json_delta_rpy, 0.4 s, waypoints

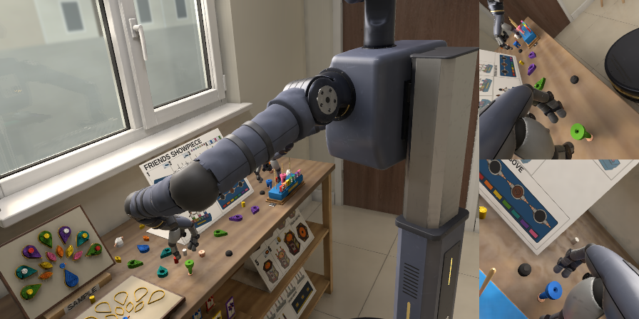R 591 -67 780, 0 0 -100, 84 54 0, 63, tips 15 4 125, 24 81 126, 6 82 125, -10 40 66, -21 39 60. L 357 459 813, 0 0 -100, -21 98 0, 36, tips 14 -22 124, 24 -72 125, 6 -72 125, -10 -40 66, -21 -39 60. Base. Camera -518 847 1443, 76 -54 -36, -60 -79 -10

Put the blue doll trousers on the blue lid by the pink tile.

{"right": {"position": {"x": 0.1, "y": 0.1, "z": -4.1}, "rotation": {"roll": 0.1, "pitch": -0.1, "yaw": 0.0}, "grip": 0.52, "thumb": {"thumb_x": 0.0, "thumb_y": 8.2, "thumb_z": -0.2}, "index": {"index_x": 0.0, "index_y": -5.0, "index_z": 0.0}, "middle": {"middle_x": 0.0, "middle_y": -6.4, "middle_z": 0.0}, "ring": {"ring_x": 0.0, "ring_y": 1.0, "ring_z": -1.0}, "little": {"little_x": 0.3, "little_y": 0.0, "little_z": -0.2}}, "left": {"position": {"x": 0.0, "y": 0.0, "z": 0.1}, "thumb": {"thumb_x": 0.1, "thumb_y": -0.5, "thumb_z": 0.1}, "index": {"index_x": 0.1, "index_y": 0.2, "index_z": 0.0}, "middle": {"middle_x": 0.0, "middle_y": 0.4, "middle_z": -0.1}, "ring": {"ring_x": -0.1, "ring_y": -0.1, "ring_z": 0.0}, "little": {"little_x": 0.3, "little_y": 0.1, "little_z": 0.0}}}
